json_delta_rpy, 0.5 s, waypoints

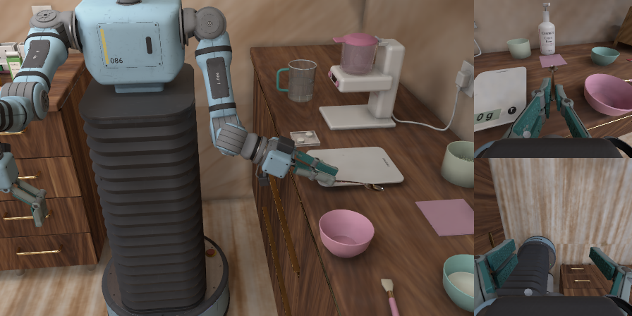R 553 -212 83, 0 0 -100, 0 -100 0, 120. L 464 454 86, 23 91 -34, 97 -25 -1, 8. Camera 1243 185 640, -84 7 -53, 9 100 -1

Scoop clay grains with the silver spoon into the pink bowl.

{"right": {"position": {"x": 0.0, "y": 0.9, "z": 0.2}, "rotation": {"roll": -0.1, "pitch": 0.0, "yaw": 0.0}}, "left": {"position": {"x": -52.3, "y": 120.5, "z": 54.2}, "rotation": {"roll": -11.1, "pitch": 3.1, "yaw": -1.8}, "grip": 0.00}}
